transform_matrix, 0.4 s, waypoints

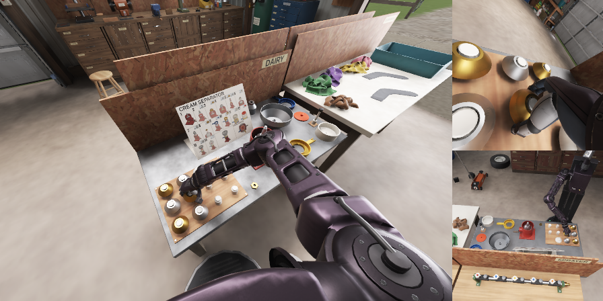R 447 38 15, -4 -7 -100, 50 86 -8, 58, tips 12 4 105, 21 77 105, 5 72 105, -8 34 51, -18 33 45. Base. Head -18 50. Camera 124 -25 680, 61 -20 -77, -31 -95 0
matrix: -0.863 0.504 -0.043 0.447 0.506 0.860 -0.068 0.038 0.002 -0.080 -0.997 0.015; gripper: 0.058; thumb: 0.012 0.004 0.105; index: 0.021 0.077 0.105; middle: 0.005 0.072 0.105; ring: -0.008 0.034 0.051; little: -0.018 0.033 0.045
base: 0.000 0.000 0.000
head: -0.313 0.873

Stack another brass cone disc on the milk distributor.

matrix: -0.863 0.504 -0.043 0.447 0.506 0.860 -0.069 0.037 0.002 -0.081 -0.997 0.047; gripper: 0.042; thumb: 0.013 0.015 0.105; index: 0.019 0.070 0.106; middle: 0.005 0.070 0.105; ring: -0.008 0.035 0.048; little: -0.018 0.034 0.044
